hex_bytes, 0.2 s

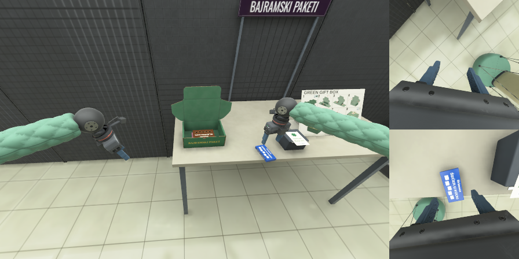R 416 539 577, 0 100 1, 97 -1 25, 79. L -323 491 447, 21 97 16, 62 0 -79, 65. Base. Camera 643, 0 62 78, 100 0 0

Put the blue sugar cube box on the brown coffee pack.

8037DDA2A8077E58005038027FD804800800800686800800800
